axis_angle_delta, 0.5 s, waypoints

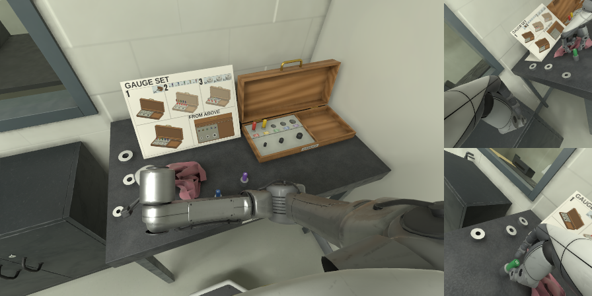R 493 99 68, 4 1 -100, 94 34 4, 12, tips 15 31 134, 16 71 136, 7 47 80, -11 44 71. L 450 471 190, 3 -2 -100, -91 42 -4, 0, tips 17 -39 135, 17 -61 136, 7 -47 80, -11 -44 71. Base. Head -18 50. Camera 127 -21 670, 61 -20 -77, -31 -95 0

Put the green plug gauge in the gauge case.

right position: 0.0 0.0 -1.0; rotation: 0.66 -0.74 0.11 0.2; gripper: 1.2; thumb: 0.0 0.0 0.0; index: 0.0 -0.2 0.0; middle: 0.0 0.0 0.0; ring: 0.0 0.0 0.0
left position: 0.0 0.0 0.0; thumb: 0.0 0.0 0.0; index: 0.0 0.0 0.0; middle: 0.0 0.0 0.0; ring: 0.0 0.0 0.0
base: 0.0 0.0 0.0
